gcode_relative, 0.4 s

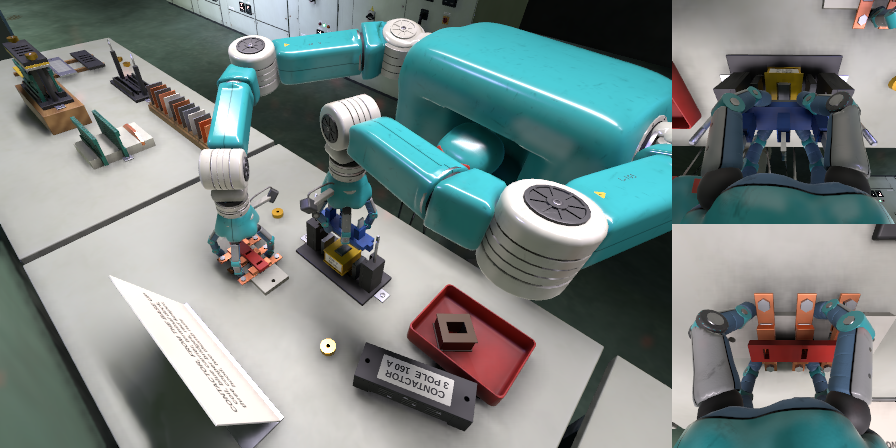R 505 -207 13, -1 -1 -100, 61 80 -1, 79, tips 0 -46 123, 46 0 123, 0 47 123, -46 0 123. L 356 -69 112, 0 1 -100, 80 -60 0, 43, tips 0 27 123, 27 0 123, 0 -29 123, -28 0 122. Base. Camera 670 288 588, -45 -55 -70, -79 61 3

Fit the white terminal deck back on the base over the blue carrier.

T1 G91 G1 X0.0 Y0.0 Z0.0 A0.0 B0.0 C0.0 S64.4
T2 G91 G1 X0.7 Y-0.4 Z-10.4 A0.0 B0.0 C0.0 S28.2
